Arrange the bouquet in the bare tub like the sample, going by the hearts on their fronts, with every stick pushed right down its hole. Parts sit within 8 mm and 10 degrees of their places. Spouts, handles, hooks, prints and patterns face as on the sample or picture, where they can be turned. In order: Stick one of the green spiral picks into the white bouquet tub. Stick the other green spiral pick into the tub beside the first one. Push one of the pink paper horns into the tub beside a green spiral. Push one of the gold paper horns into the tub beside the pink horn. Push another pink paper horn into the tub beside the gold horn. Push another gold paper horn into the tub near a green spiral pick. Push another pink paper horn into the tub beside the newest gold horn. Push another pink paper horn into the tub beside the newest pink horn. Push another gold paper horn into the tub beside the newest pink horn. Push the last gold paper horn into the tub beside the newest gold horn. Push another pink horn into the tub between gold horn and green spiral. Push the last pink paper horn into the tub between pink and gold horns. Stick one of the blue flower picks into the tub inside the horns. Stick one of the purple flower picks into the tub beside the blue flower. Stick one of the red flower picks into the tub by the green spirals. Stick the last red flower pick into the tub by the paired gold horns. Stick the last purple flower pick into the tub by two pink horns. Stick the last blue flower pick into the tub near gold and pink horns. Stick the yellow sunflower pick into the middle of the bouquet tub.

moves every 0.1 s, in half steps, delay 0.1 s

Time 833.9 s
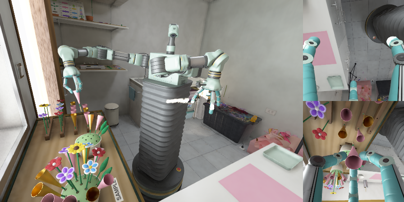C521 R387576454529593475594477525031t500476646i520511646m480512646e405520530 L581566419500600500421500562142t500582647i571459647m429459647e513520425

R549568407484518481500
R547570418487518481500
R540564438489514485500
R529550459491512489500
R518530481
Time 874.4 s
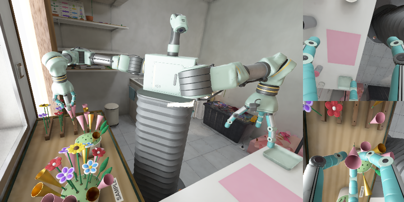C521 R397582414499597525599497514031t500476646i519511647m479512646e389519465 L601566360500600500408500539142t500582647i571459647m429459647e535521347

R590498392522472496500
R592504393524470498500
R592512396527470497500
R592522396527468497500
R590534399528466498500
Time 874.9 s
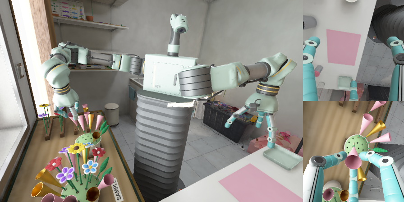C521 R416583390494591542593490534031t500476646i519511647m479512646e399515427 L601566360500600500408500539142t500582647i571459647m429459647e535520347

R583544409527466497500
R565548434523470499500
R542544459518478498500
R522530484510486500500
hold
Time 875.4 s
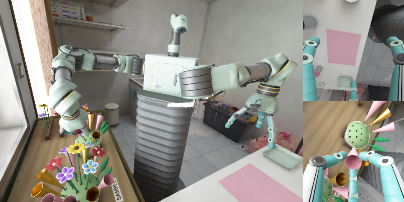C521 R429592374485582556584481551031t500476646i519511647m479512646e416519403 L602567359500600500408500539142t500582647i571459647m429459647e535520347

hold
hold
hold
hold
hold
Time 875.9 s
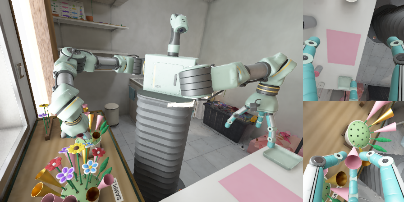C521 R430593374484581556583480553031t500476646i519511647m479512646e416520403 L601566360500600500408500539142t500582647i571459647m429459647e535520347

R500498503
R499498504
hold
hold
hold
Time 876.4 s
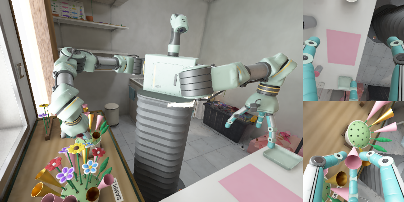C521 R430593374484581556583481553031t500476646i519511647m479512646e416520403 L601566360500600500408500539142t500582647i571459647m429459647e535520347

hold
R501506508
R499516514498500499500
R499524519
R496524519
R496524522
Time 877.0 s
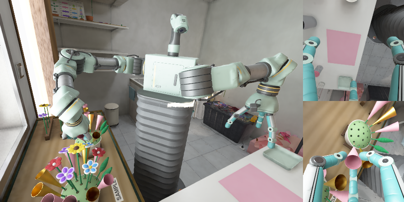C521 R429597376484582555583480553031t500476646i519511647m479512646e414522405 L601566360500600500408500539142t500582647i571459647m429459647e535520347

R496524522
R498518516
Rt500503499m503498499
Rt500501499i497498499m502499499
Rt500501500i498499500m501500500
